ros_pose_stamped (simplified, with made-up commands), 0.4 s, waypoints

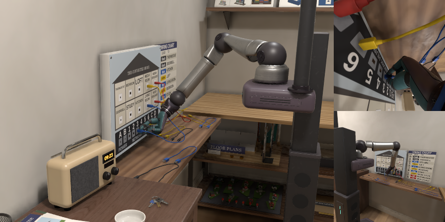R 632 -9 110, 73 68 -10, -25 13 -96, 0, tips 8 42 122, 16 61 128, 6 45 63, -10 44 56, -22 42 51. Base. Camera -43 1598 624, 31 -92 -24, -95 -33 1
pose: {position: {x: 0.6323, y: -0.0089, z: 0.1096}, orientation: {x: -0.634, y: 0.382, z: -0.184, w: 0.647}}
gripper: {position: 0.0000}
thumb: {thumb_x: 0.0079, thumb_y: 0.0423, thumb_z: 0.1219}
index: {index_x: 0.0159, index_y: 0.0610, index_z: 0.1278}
middle: {middle_x: 0.0062, middle_y: 0.0449, middle_z: 0.0627}
ring: {ring_x: -0.0103, ring_y: 0.0435, ring_z: 0.0557}
little: {little_x: -0.0218, little_y: 0.0419, little_z: 0.0510}
base: {forward: 0.0000, left: 0.0000, turn_left: 0.000}

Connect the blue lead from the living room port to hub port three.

pose: {position: {x: 0.6381, y: -0.0091, z: 0.1095}, orientation: {x: -0.631, y: 0.380, z: -0.190, w: 0.650}}
thumb: {thumb_x: 0.0185, thumb_y: 0.0684, thumb_z: 0.1097}
index: {index_x: 0.0228, index_y: 0.0205, index_z: 0.1085}
middle: {middle_x: 0.0062, middle_y: 0.0449, middle_z: 0.0626}
ring: {ring_x: -0.0107, ring_y: 0.0430, ring_z: 0.0562}
little: {little_x: -0.0212, little_y: 0.0419, little_z: 0.0513}
base: {forward: 0.0000, left: 0.0002, turn_left: 0.001}
